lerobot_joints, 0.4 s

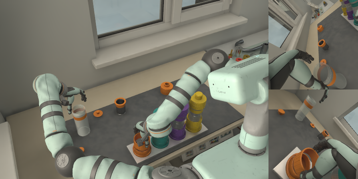R joints 128 9 -98 100 -130 87 -85, 386 152 94, 0 0 -100, 100 2 0, 61, tips 13 2 104, 18 76 105, 4 76 105. L joints 71 60 -27 61 129 -107 -12, 610 338 182, 0 0 -100, -50 87 0, 75, tips 13 4 105, 18 -83 105, 3 -83 105. Torso joints 220. Base. Camera -157 447 886, 68 -34 -65, -46 -89 -3
{"right_j1.pos": 127.8, "right_j2.pos": 9.5, "right_j3.pos": -97.5, "right_j4.pos": 99.8, "right_j5.pos": -130.0, "right_j6.pos": 87.3, "right_j7.pos": -84.5, "right_grip.pos": 76, "right_thumb_x.pos": 12.7, "right_thumb_y.pos": 2.5, "right_thumb_z.pos": 104.0, "right_index_x.pos": 18.4, "right_index_y.pos": 76.3, "right_index_z.pos": 105.5, "right_middle_x.pos": 3.8, "right_middle_y.pos": 76.3, "right_middle_z.pos": 105.1, "left_j1.pos": 71.2, "left_j2.pos": 60.0, "left_j3.pos": -26.8, "left_j4.pos": 61.5, "left_j5.pos": 129.3, "left_j6.pos": -107.3, "left_j7.pos": -12.3, "left_grip.pos": 92, "left_thumb_x.pos": 12.8, "left_thumb_y.pos": 4.1, "left_thumb_z.pos": 104.8, "left_index_x.pos": 17.7, "left_index_y.pos": -82.8, "left_index_z.pos": 105.0, "left_middle_x.pos": 3.1, "left_middle_y.pos": -83.2, "left_middle_z.pos": 105.3, "t1.pos": 219.8, "forward.pos": 0.0, "left.pos": 0.0, "turn_left.pos": 0.0}

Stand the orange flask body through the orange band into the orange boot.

{"right_j1.pos": 127.3, "right_j2.pos": 8.9, "right_j3.pos": -98.5, "right_j4.pos": 100.1, "right_j5.pos": -131.5, "right_j6.pos": 87.2, "right_j7.pos": -83.2, "right_grip.pos": 57, "right_thumb_x.pos": 14.7, "right_thumb_y.pos": 14.5, "right_thumb_z.pos": 105.0, "right_index_x.pos": 17.9, "right_index_y.pos": 67.7, "right_index_z.pos": 105.9, "right_middle_x.pos": 2.8, "right_middle_y.pos": 72.3, "right_middle_z.pos": 105.1, "left_j1.pos": 70.0, "left_j2.pos": 58.8, "left_j3.pos": -26.9, "left_j4.pos": 61.7, "left_j5.pos": 127.3, "left_j6.pos": -105.5, "left_j7.pos": -13.4, "left_grip.pos": 83, "left_thumb_x.pos": 12.8, "left_thumb_y.pos": 0.1, "left_thumb_z.pos": 104.8, "left_index_x.pos": 17.7, "left_index_y.pos": -76.8, "left_index_z.pos": 105.0, "left_middle_x.pos": 3.1, "left_middle_y.pos": -78.2, "left_middle_z.pos": 105.3, "t1.pos": 219.8, "forward.pos": 0.0, "left.pos": 0.0, "turn_left.pos": 0.0}
